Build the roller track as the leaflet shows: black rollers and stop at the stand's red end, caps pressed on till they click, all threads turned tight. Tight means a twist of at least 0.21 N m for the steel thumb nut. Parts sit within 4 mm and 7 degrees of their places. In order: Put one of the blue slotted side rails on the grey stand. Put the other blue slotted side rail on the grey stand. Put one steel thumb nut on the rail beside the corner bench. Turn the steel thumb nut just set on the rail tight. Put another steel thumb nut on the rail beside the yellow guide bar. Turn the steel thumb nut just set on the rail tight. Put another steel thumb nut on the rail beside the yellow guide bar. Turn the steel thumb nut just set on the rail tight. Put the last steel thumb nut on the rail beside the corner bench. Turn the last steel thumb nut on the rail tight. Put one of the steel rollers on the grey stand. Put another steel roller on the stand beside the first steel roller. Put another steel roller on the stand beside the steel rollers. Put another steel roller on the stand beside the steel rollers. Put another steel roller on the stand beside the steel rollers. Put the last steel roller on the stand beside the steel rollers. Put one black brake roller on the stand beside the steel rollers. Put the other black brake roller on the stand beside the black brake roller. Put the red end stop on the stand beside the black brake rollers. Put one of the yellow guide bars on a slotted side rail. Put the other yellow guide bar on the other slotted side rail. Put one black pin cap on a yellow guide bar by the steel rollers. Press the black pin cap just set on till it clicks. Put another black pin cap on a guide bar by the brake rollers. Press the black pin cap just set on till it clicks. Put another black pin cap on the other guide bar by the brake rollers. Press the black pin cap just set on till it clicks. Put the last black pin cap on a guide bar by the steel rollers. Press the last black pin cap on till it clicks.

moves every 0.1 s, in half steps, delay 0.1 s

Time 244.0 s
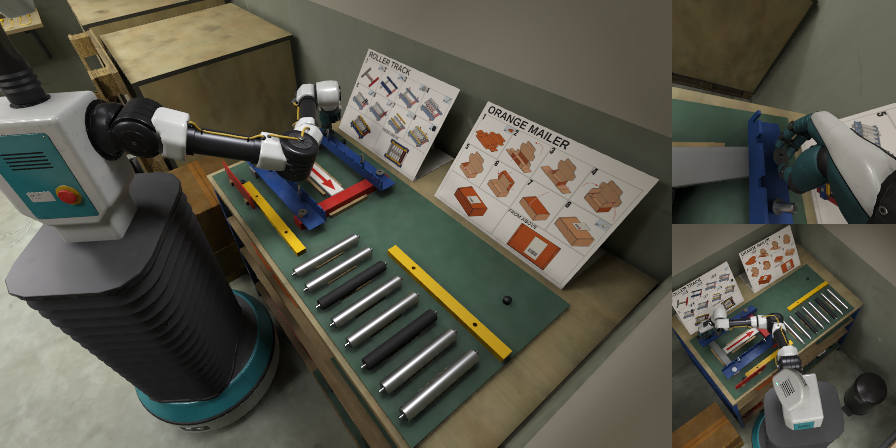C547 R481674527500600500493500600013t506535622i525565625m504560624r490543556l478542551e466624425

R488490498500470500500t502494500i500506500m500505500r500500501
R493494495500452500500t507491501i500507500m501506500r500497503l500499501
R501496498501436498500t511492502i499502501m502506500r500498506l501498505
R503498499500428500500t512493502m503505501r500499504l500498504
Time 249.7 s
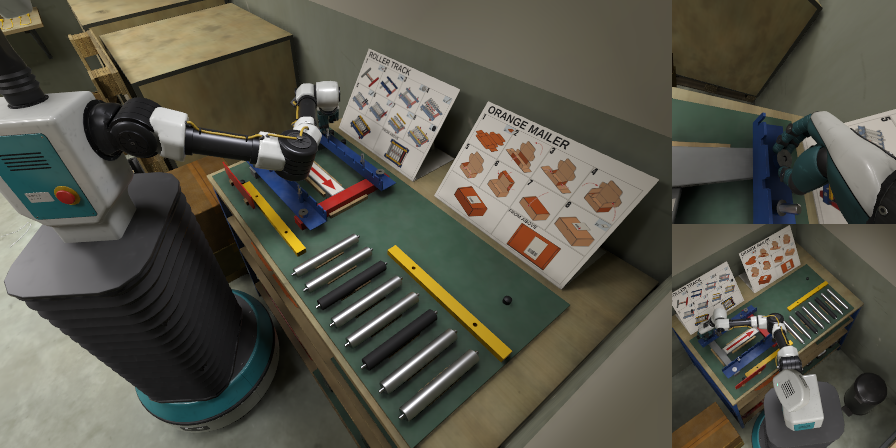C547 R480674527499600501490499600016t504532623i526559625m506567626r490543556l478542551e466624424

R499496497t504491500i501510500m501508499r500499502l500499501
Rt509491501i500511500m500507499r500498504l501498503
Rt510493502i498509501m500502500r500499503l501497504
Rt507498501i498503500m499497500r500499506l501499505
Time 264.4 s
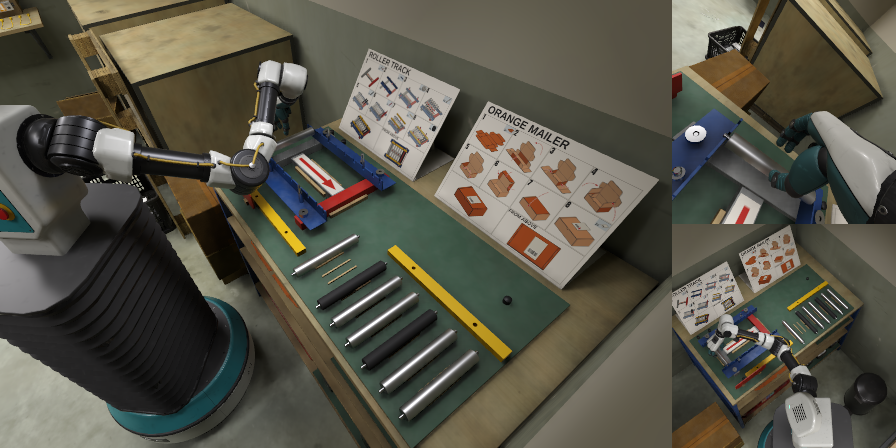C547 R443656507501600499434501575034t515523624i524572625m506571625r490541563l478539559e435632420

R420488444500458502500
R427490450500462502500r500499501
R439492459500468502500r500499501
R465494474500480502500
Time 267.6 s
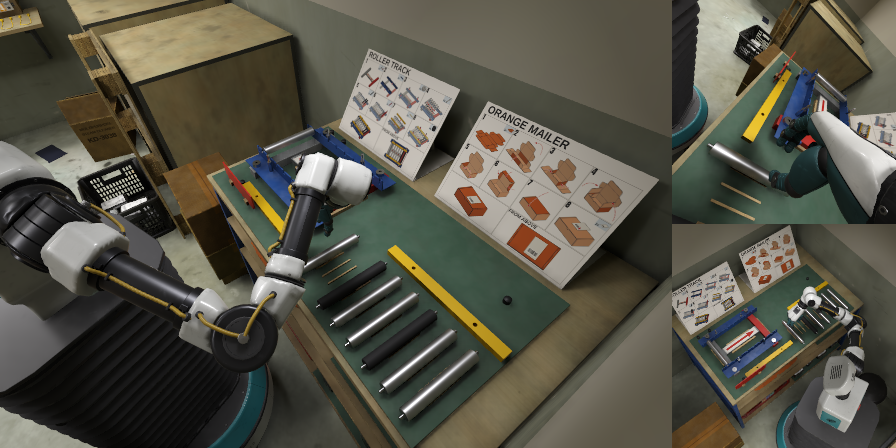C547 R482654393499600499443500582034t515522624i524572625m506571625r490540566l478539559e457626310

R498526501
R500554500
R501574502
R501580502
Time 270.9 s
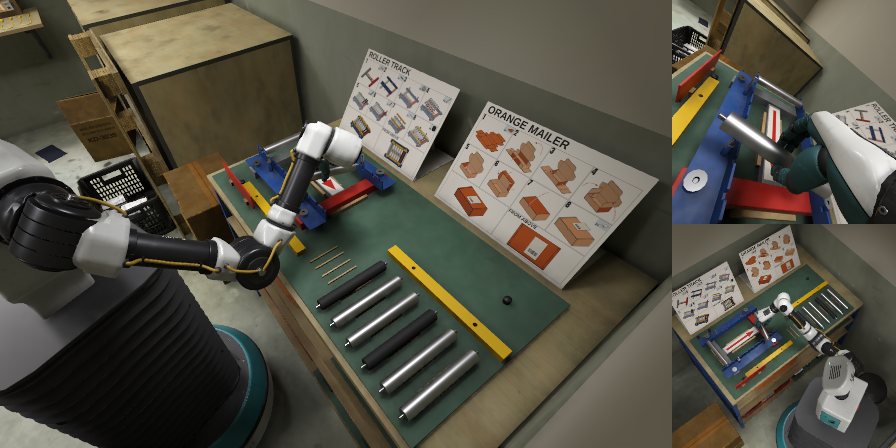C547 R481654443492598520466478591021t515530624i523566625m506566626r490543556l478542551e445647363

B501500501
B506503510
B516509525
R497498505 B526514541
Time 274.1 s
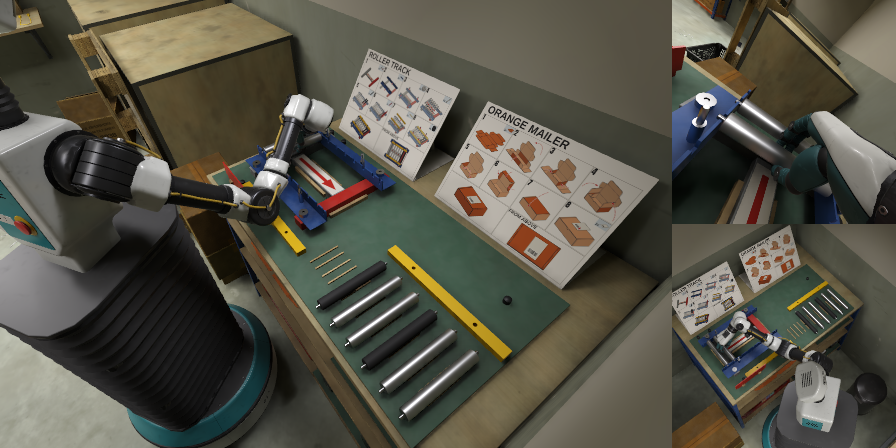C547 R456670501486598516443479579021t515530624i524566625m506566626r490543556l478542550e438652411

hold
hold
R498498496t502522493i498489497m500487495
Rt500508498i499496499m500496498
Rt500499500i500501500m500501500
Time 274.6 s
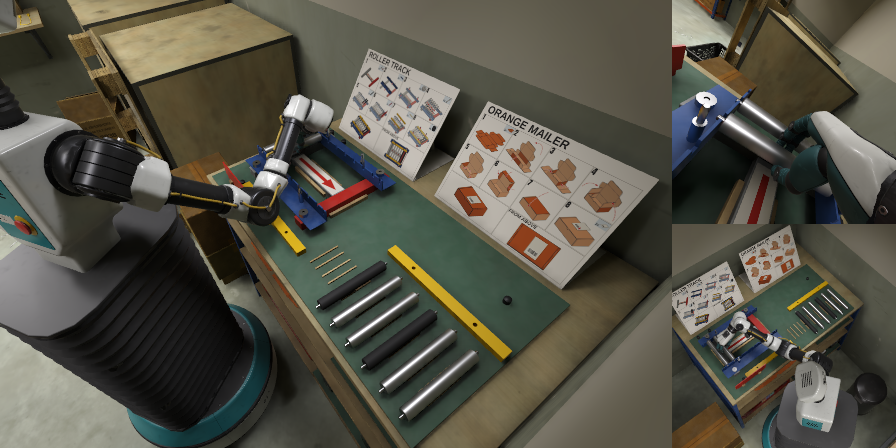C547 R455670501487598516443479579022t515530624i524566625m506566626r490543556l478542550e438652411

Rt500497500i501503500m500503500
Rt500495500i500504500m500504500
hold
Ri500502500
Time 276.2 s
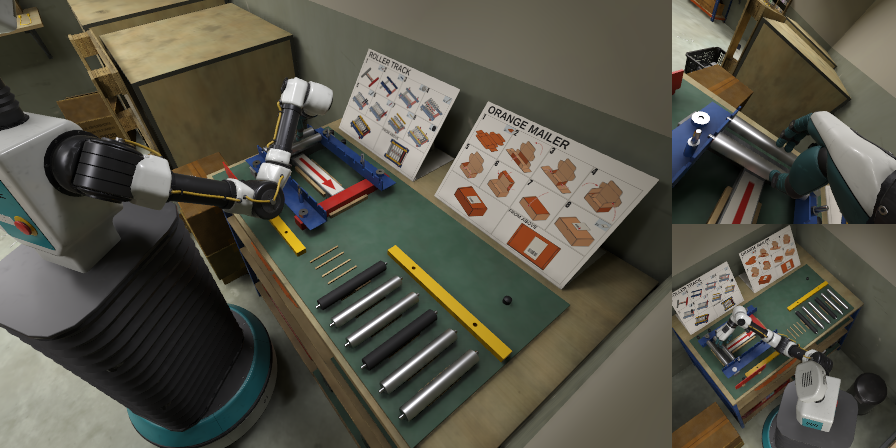C547 R456656499487598516443479579033t515523624i524571625m506571626r490541563l479539558e442648413

R498466498r500500502e498466502
R496448498e496450502
R496446498r500500501e496446502
R496450498e496446502
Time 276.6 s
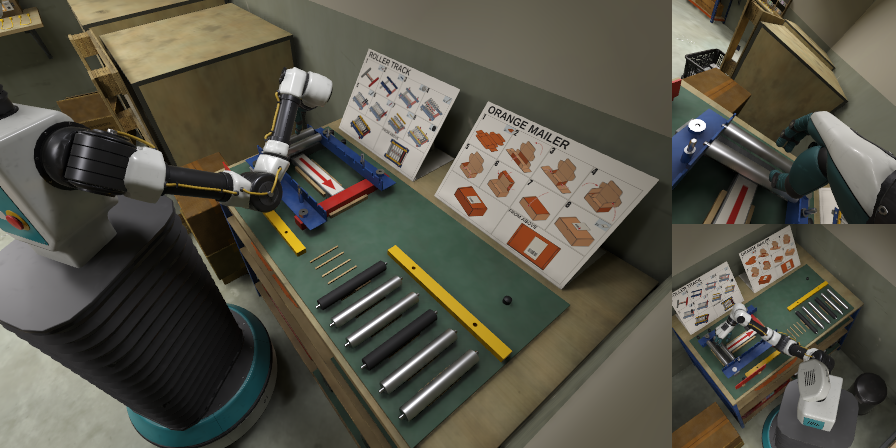C547 R456648499487598516443479579034t515523624i524571625m506571626r490541566l479539559e441642413

R498460500e494450500
R498474500e494458498
hold
hold
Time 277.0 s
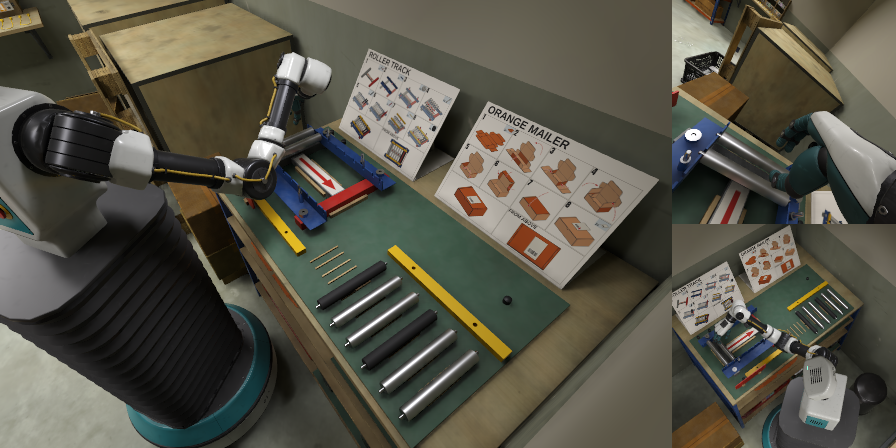C547 R456641500486598516443479579034t515523624i524571625m506571626r490541566l479539559e440631413

hold
hold
hold
R515498471498496498500
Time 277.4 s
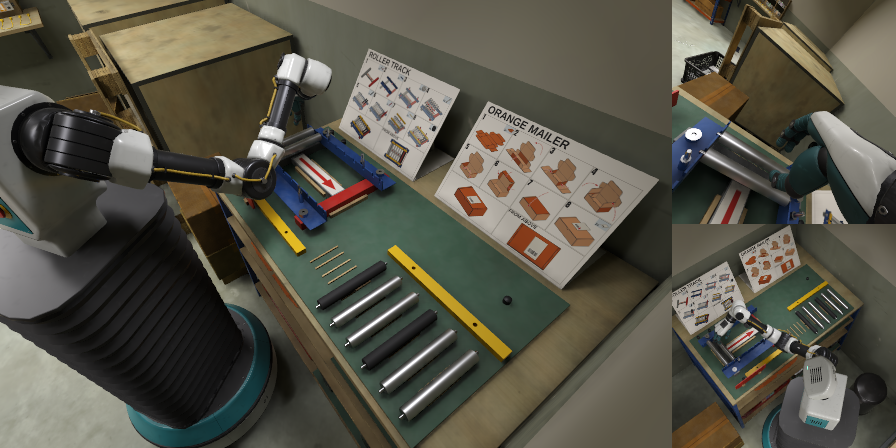C547 R456642500486598516443479579034t515523624i524571625m506571626r490541566l479539559e440631413

R533504442496492496500
R545508424496490496500
R548508416496488496500
R552508413496488494500
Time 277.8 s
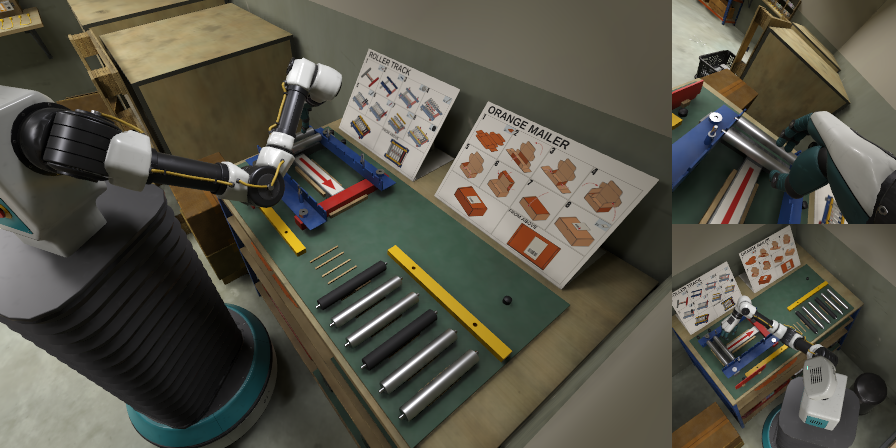C547 R464644487488598513438482576034t515523624i524571625m506571626r490541566l479539559e446630405

R552508415496488494500
R550508416496488494500
R550508416496488494500
R552508416496488496500
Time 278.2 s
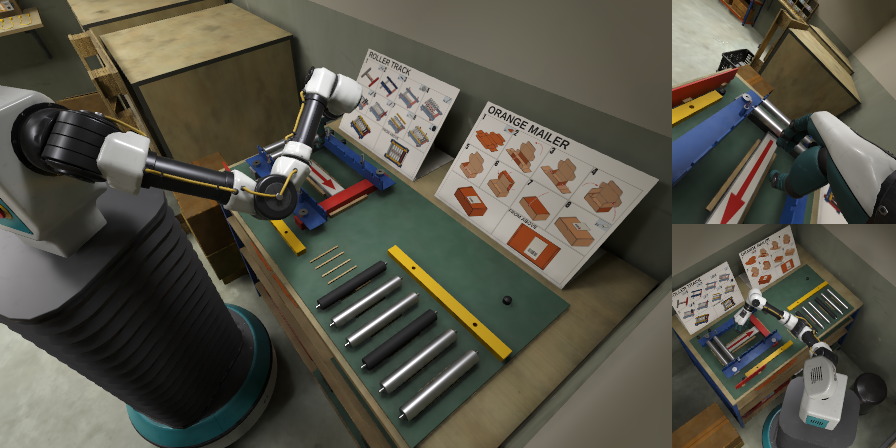C547 R476646469491599509431488571034t515523624i524571625m506571626r490541566l479539559e456625389

R552508415496490496500
R550508416496490494500
R550508416494488494500
R552508415494488494500
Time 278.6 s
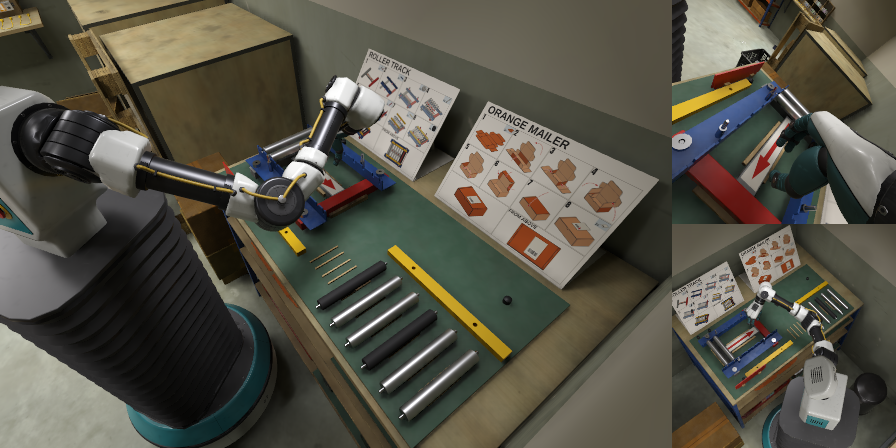C547 R488649450494600506425492565034t515523624i524571625m506571626r490541566l479539559e462617374

R552510417496488494500
R550510416496488494500
R548508418496490494500
R546506422496490494500
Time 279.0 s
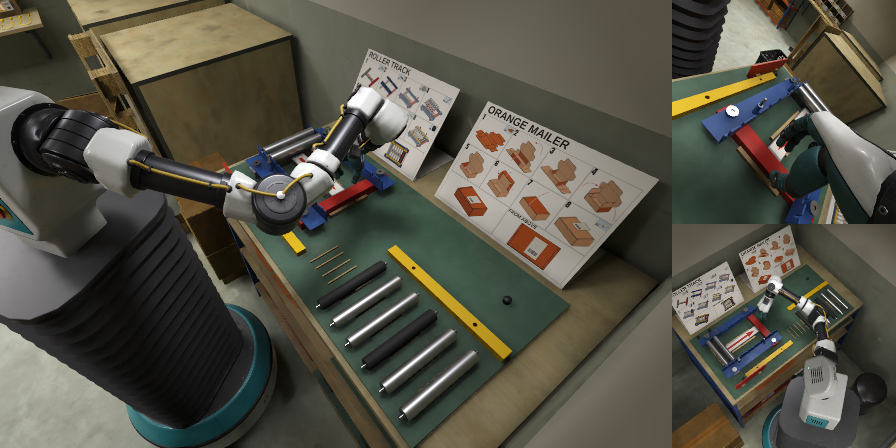C547 R499652432498600502419497558034t515523624i524571625m506571626r490541566l479539559e466609366

R537504436496492496500
R518502465496496498500
R503498488
hold
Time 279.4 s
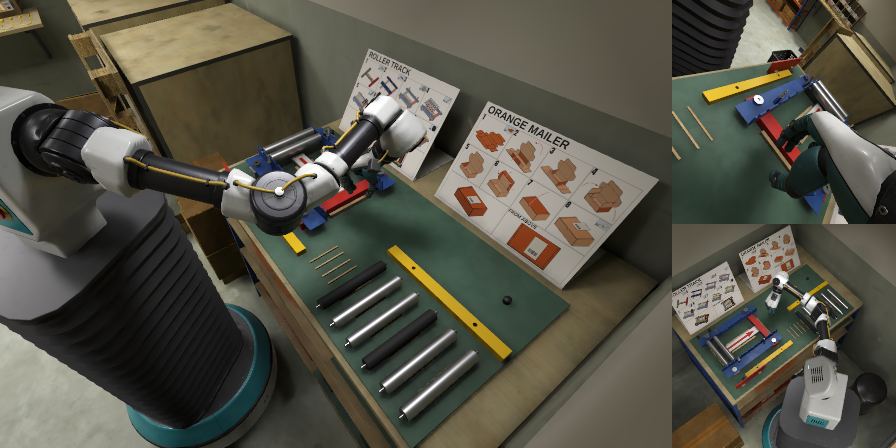C547 R507653421500600500416500555034t515523624i524571625m506571626r490541566l479539559e467605362

hold
hold
hold
B500500496
B500500484
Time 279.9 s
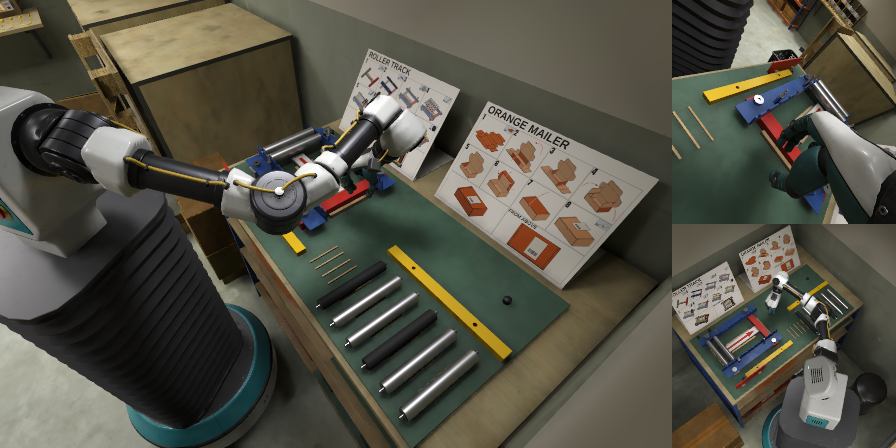C547 R507653421500600499416500555034t515523624i524571625m506571626r490541566l479539559e467605363

B500500468
B500501453
R496496496 B499501442
B499501435
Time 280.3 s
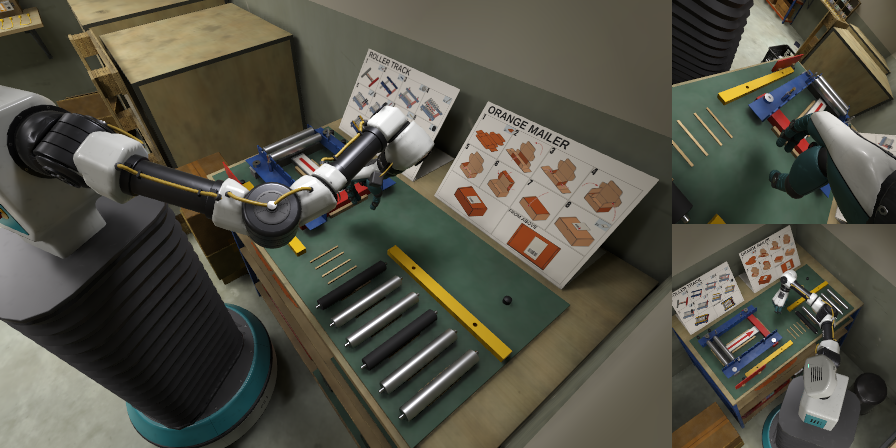C547 R509653407500600499421500562034t515523624i524571625m506571626r490541566l479539559e464605352

B499501432
B500501436
B500501444
B500500456
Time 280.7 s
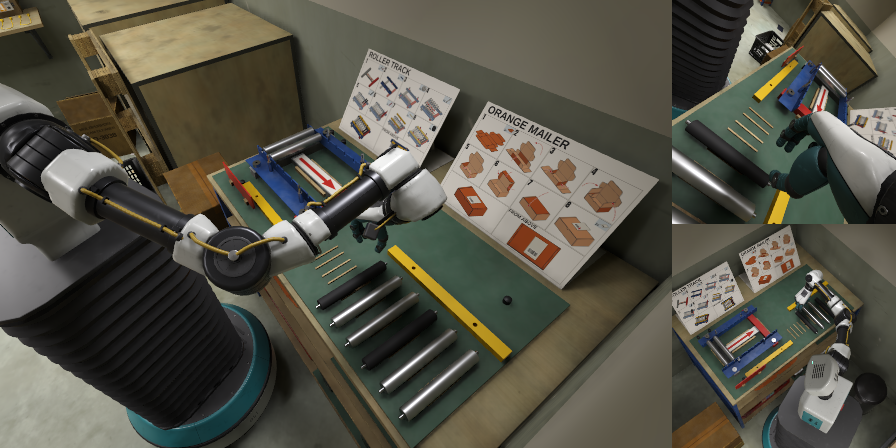C547 R510653374500600499435500576034t515523624i524571625m506571626r490541566l479539559e455605329

B499500470
B500500487
hold
hold
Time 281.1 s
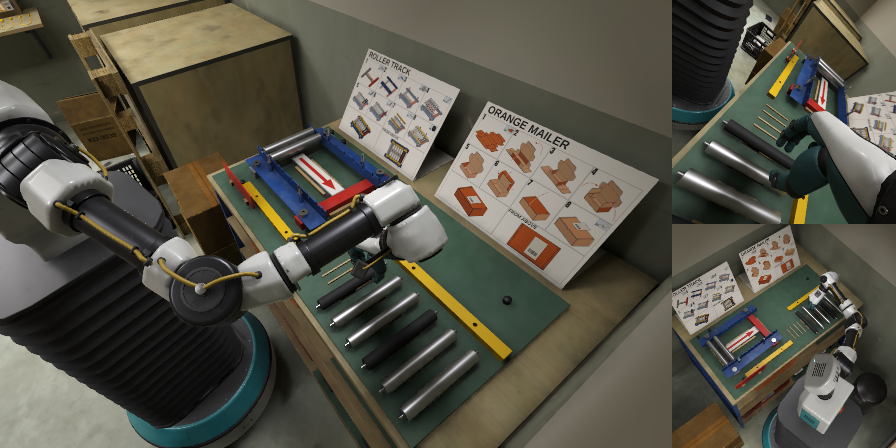C547 R508653358500600500443500582034t515523624i524571625m506571626r490541566l479539559e449605318

hold
hold
hold
R495526498
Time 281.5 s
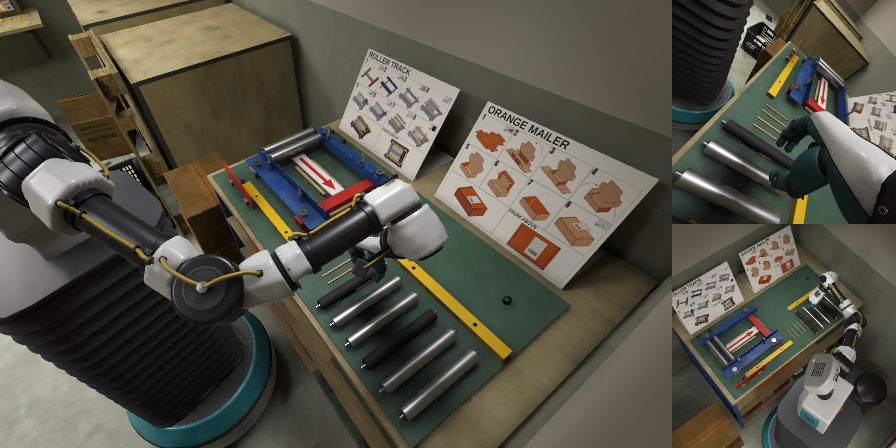C547 R508653358500600499443500582034t515523624i524571625m506571626r490541566l479539559e449605319

R494556496
R494574496
R493580494
R494580496
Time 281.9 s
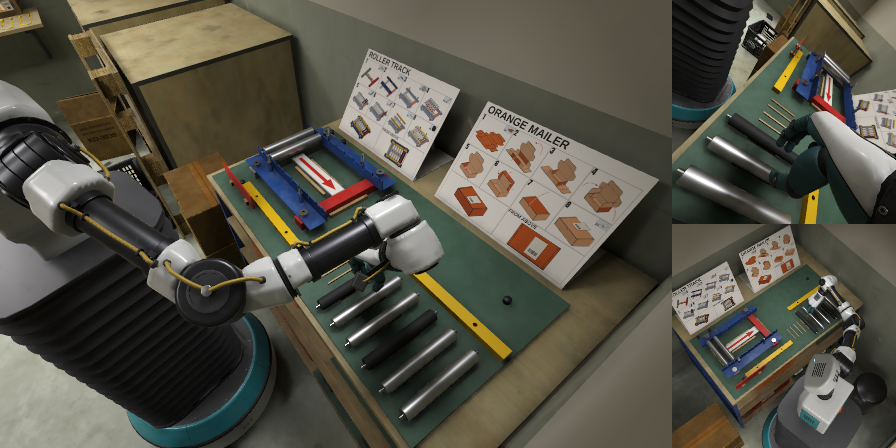C547 R508664358500600499443500582034t515523624i524571625m506571626r490541566l479539559e448610321

R495570498
R496550500
R497530499t500504500i500495500m500494500
R497514499
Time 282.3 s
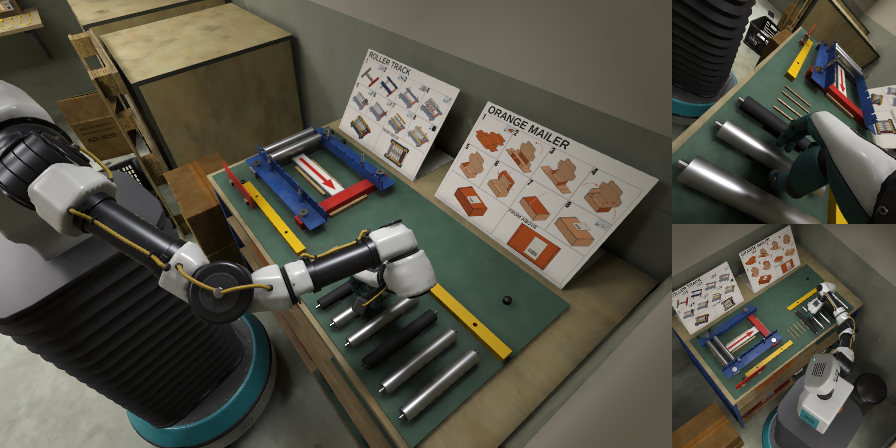C547 R507679357499600500443500582034t515523624i524571625m506571626r490541566l479539559e447618327

R496506502t500504500i500495500m500494500
Rt500504500i500501500m500500499
Ri500501500
Rt501504499i499496499m500495498
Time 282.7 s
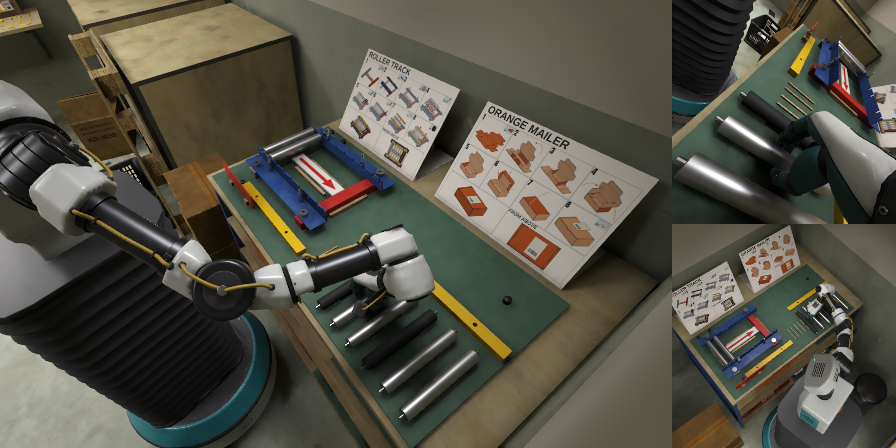C547 R507682357500600499443500582026t515527624i524568626m506567626r490541566l479539559e447619329

R497496499500502500500t502514496i499489498m500488497r500500498l500501498
R496490500t503525491i498484495m499483494r500500497l501500497
R496464500t503528489i498484495m499483493
R497432499t503529489i498484495m499482493r500500497l501501497
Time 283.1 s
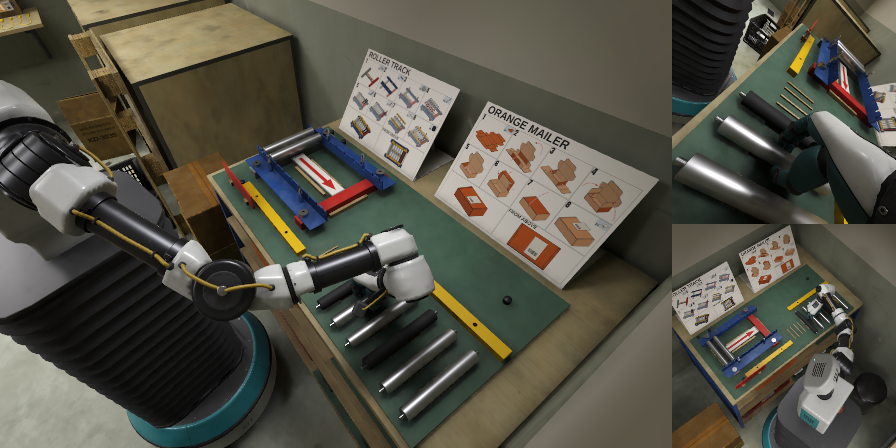C547 R507682357499600499443500582023t515529624i524566625m507566626r490541564l479539558e447619328

R495404504m499484493r500500497l500500497
R492392517
R488408550503498501500t503530488r500500497l500500498
R483438583503498503500
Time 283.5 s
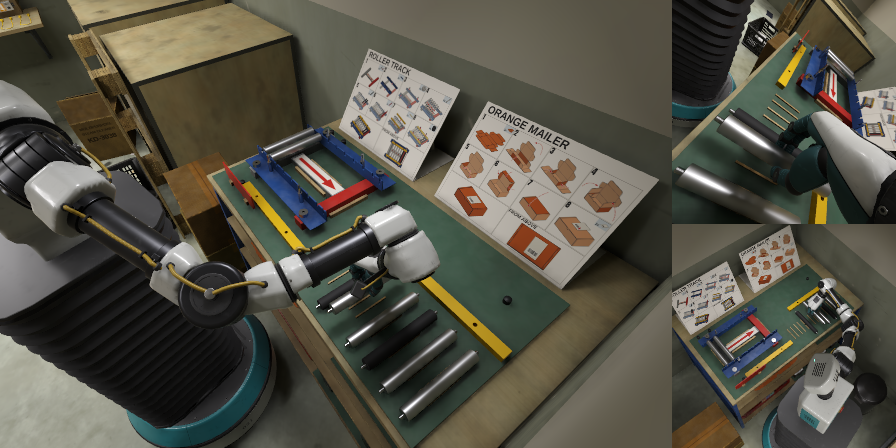C547 R507665358500600499443501582022t515528624i524565625m506565625r490541560l479539554e448610320

R478462605504500505500
R477474607503500503500r500501498l500501499
R473480609505500502500
R471480610505500502500
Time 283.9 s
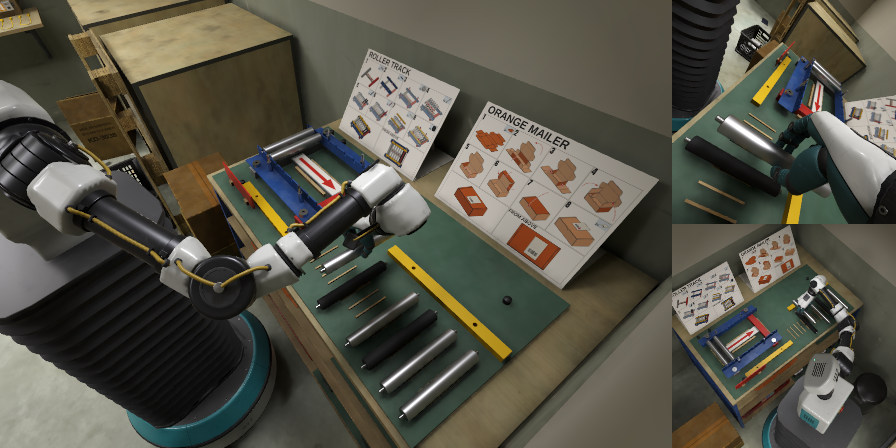C547 R503655379498600501443497582022t515528624i524565625m506565625r490541558l479540553e449615328

R470482608505500502500r499501499l500501499
R469482606505500502500
R468484607506500504500
R468486607
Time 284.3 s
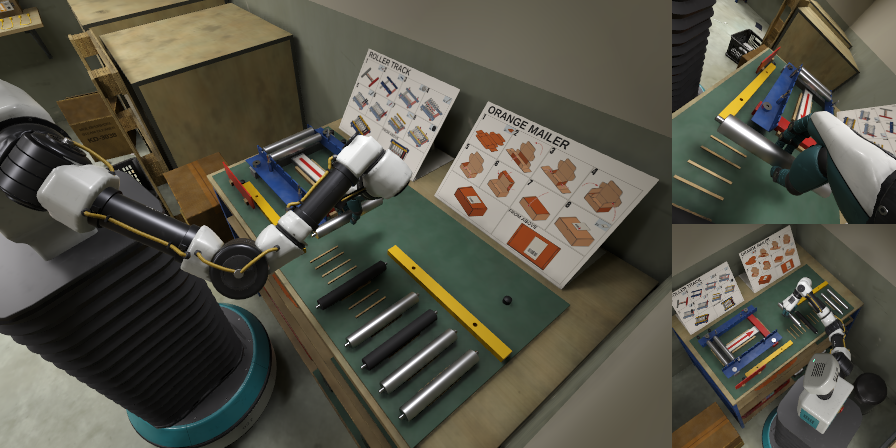C547 R497652402496600505443493582022t515528624i524565625m506565625r490542557l478541552e449623344

R465488606503500503500
R463488607505500502500
R462490605505500502500
R461492606505500502500
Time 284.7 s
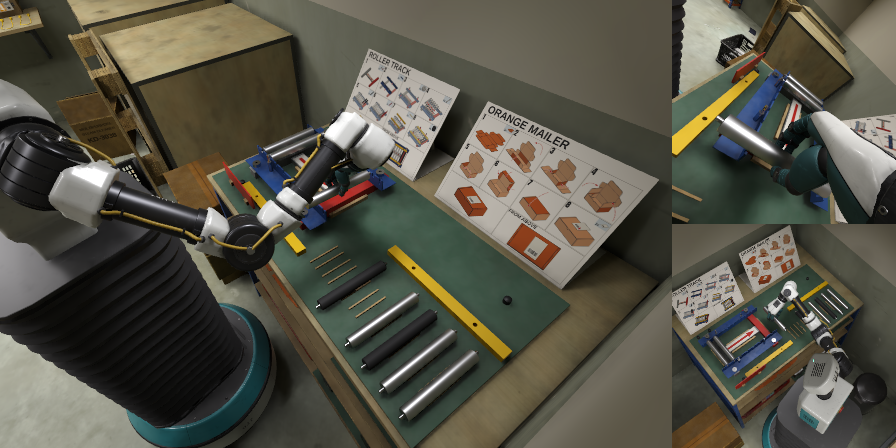C547 R491651426493599508443490581022t515528624i524565625m506565625r490542557l478541551e447629364

R458494605505500502500
R457496603505500502500
R455496604505500502500
R454498602505500502500
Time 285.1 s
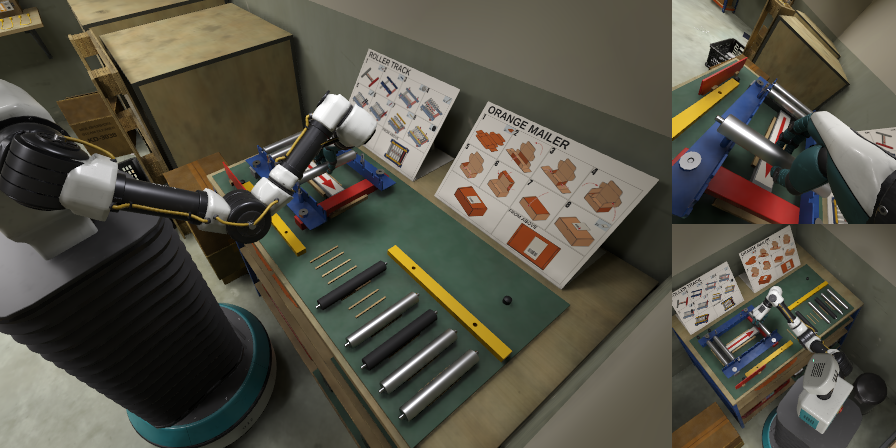C547 R482651449491599512443485581022t515528624i524565625m506565625r490542557l478541551e441630383

R454500600505500502500
R451502599505500502500
R451504599505502502500
R450506598505502502500
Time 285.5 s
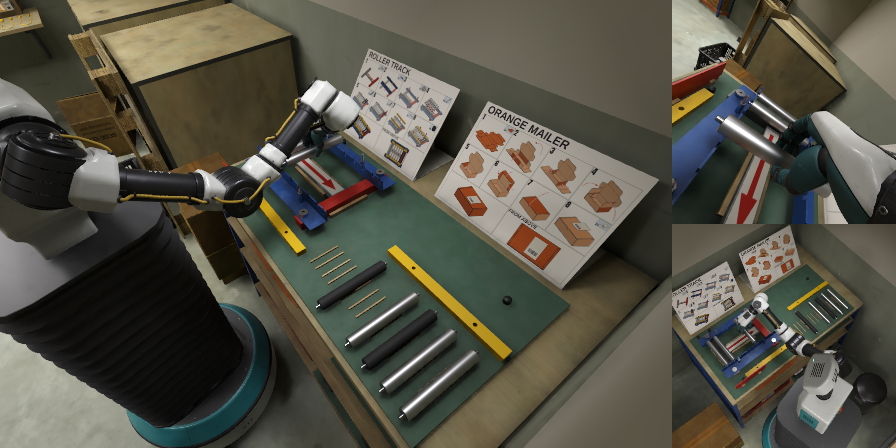C547 R473652471489598515443481580022t515528624i524565625m506565625r490542557l478541551e434627400

R453506585503500503500
R460504567503500501500t502530488m500485494r500501499l500501499
R475500538
R490496511502500499500
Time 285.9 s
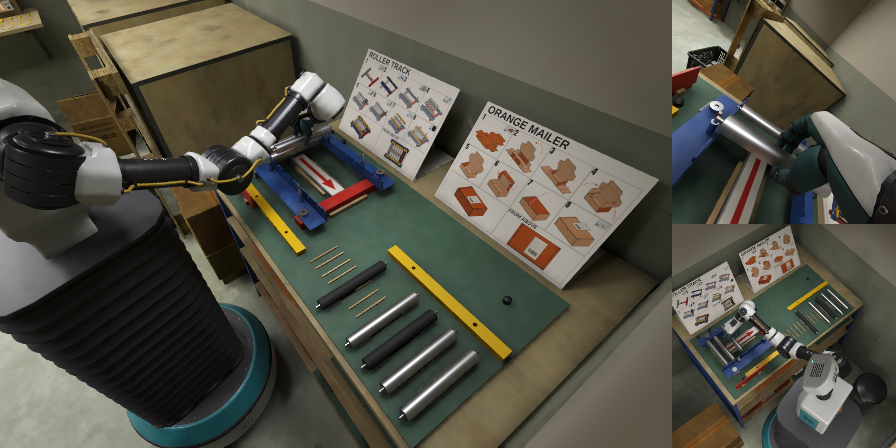C547 R463654490487598517444479580022t515528624i524565625m506565625r490542557l478541551e427622412

hold
hold
R497520497502502499500
R497542497501504497500
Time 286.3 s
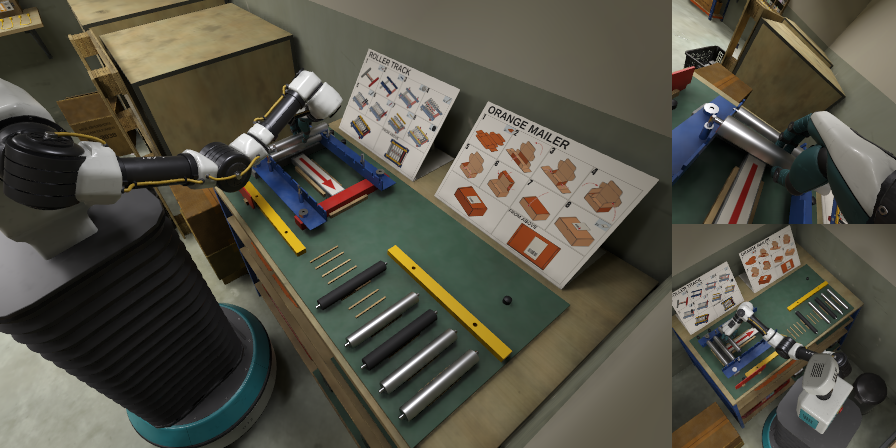C547 R463654491487598518444478580022t514529624i524565625m507565626r490543556l478542551e427621412

R497552497501504497500
R496544500
R497534499
R497520499
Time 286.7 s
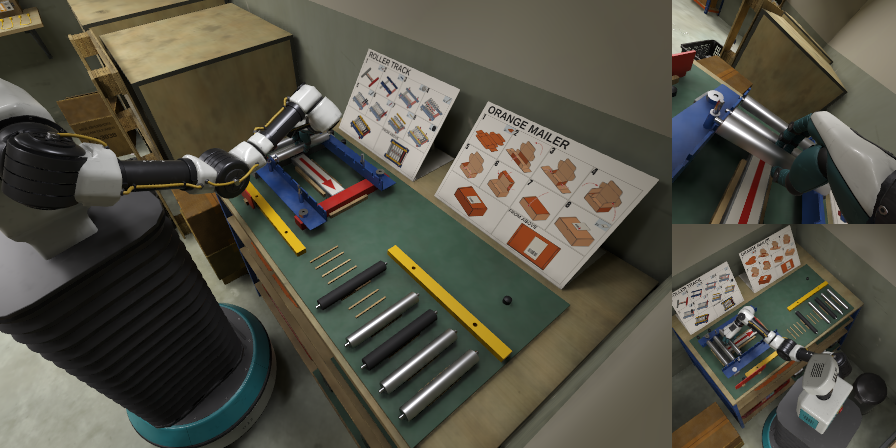C547 R462664491489598519446478581022t514529624i524565625m507565626r490543556l478542551e425625411

R497508499
R495508498
R497506499
R497504499
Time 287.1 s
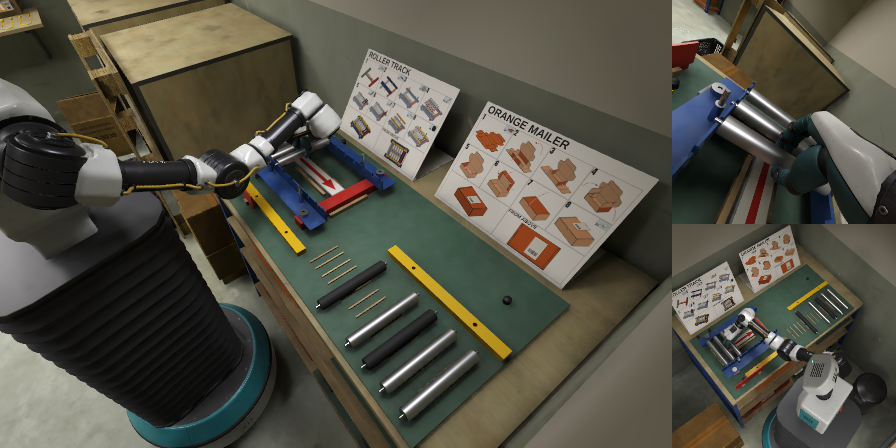C547 R462669491489598519446478581022t514529624i524565625m507565626r490543556l478542551e425625411

hold
hold
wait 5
R497496497t502516495i499492498m500492497
Rt500499500i500499500m500499500
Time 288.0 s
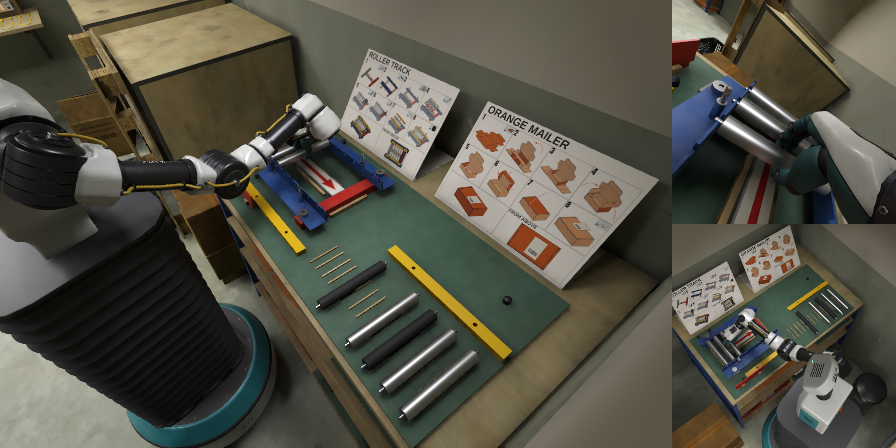C547 R462670491489598519446478581022t514529624i524565625m507565626r490543556l478542551e425625411

R497496499498500501500t500498500i500502500m500502500
Rt500496500i500504500m500504500
Rt500495500i500506500m500505500r500499502l500499501
Ri499505500m500504499r500497503l501497503
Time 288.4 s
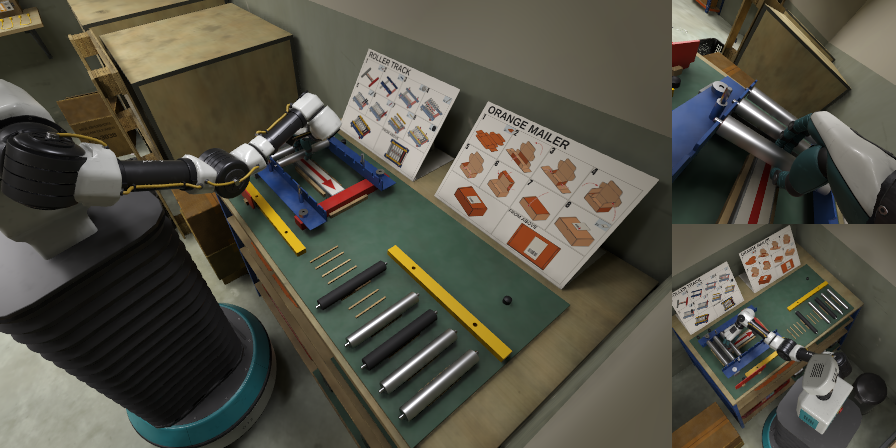C547 R462670491488598518446478581028t514525624i525568626m507569626r490543556l478542551e425624411

Rt501498500i499502500m499502499r500498506l500498504
Rr500499504l501498506
R498482496i500499500m500499500
R500454491r500500502l501500504
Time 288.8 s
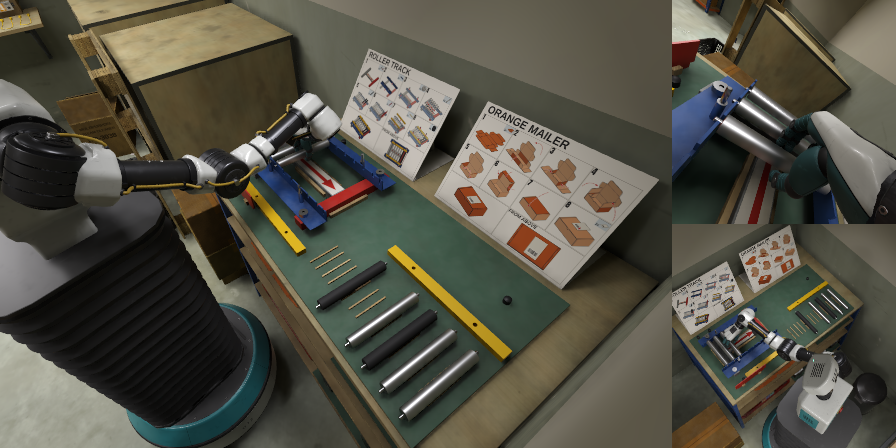C547 R462669491488598518446478581034t515522624i524572626m506572625r490541561l478539556e426624411

R506434475m501500500r500500502
R512432455499500498500m500501500r500500502
R521448431r500500502l500500501
R527474411497500497500r500500502
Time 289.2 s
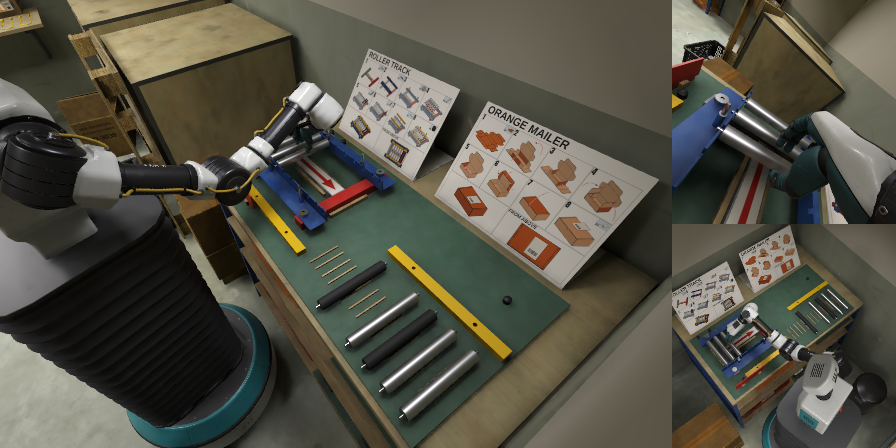C547 R465657484489598518446479581034t515522624i524571626m507571625r490541564l479539559e426627408

R531490395495498498500r500500502
R532496393495498498500
R532496393495500498500
R532496393495500498500
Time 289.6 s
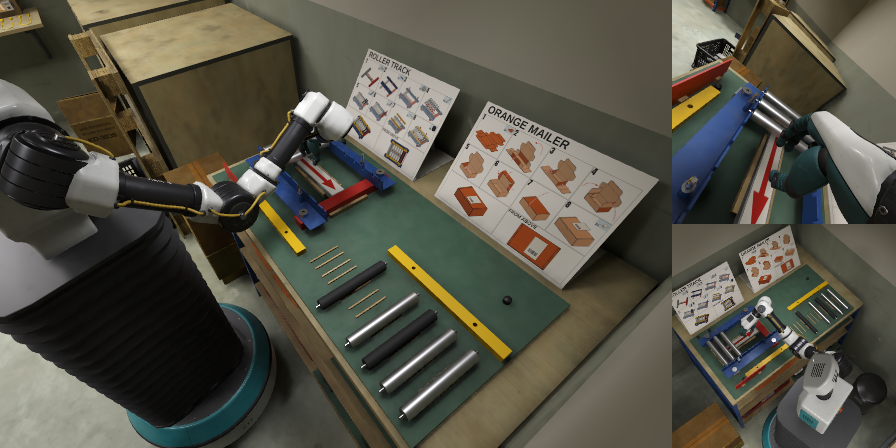C547 R472655462492598515445483582034t515522624i524571626m507572625r490541566l478539559e432634393

R532494393495498498500
R532494393495498498500
R533496395495500498500
R533496395495500498500
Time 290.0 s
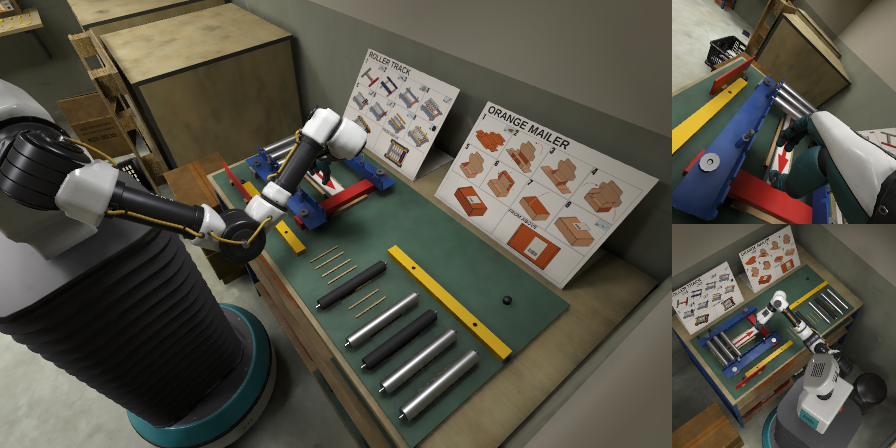C547 R480655438493599512444487582034t515522624i524571626m507572625r490541566l478539559e439636373

R533494395495498498500
R531494395495498498500
R531494395495500498500
R533494395497500497500
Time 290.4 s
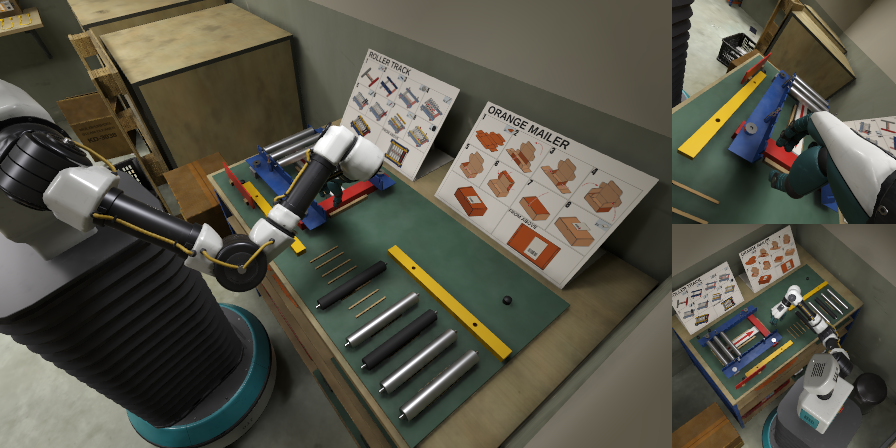C547 R488654415495600508443491582034t515522624i524571626m507572625r490541566l478539559e445631351

R532494393495500498500
R532496393495500498500
R533496395495500498500
R533494395496498495500
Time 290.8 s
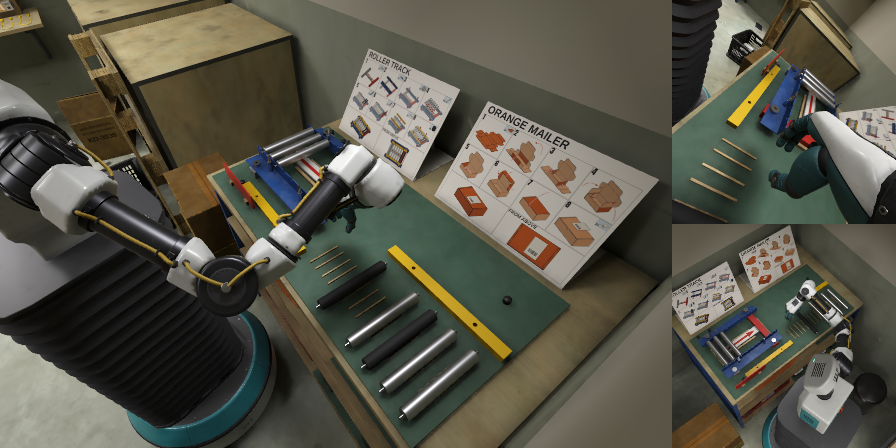C547 R495654392497600505443494582034t515522624i524571626m507572625r490541566l478539559e448620332

R531494395496498495500
R532494393495500498500
R530494398495500498500
R527496411495500498500
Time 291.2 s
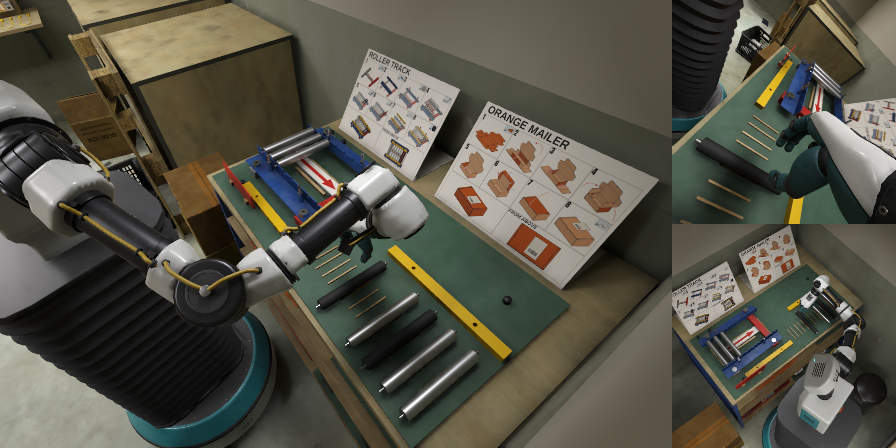C547 R503653369499600502443498582034t515522624i524571626m507572625r490541566l478539559e448608319

R517496437
R505496472497500499500
hold
hold
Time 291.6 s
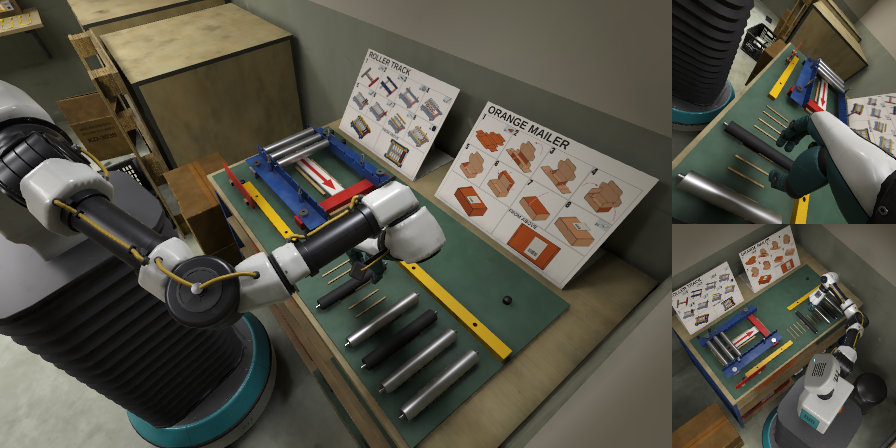C547 R507653358500600500443500582034t515522624i524571626m507572625r490541566l478539559e448603316

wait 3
R496496502
hold
R496496502
hold
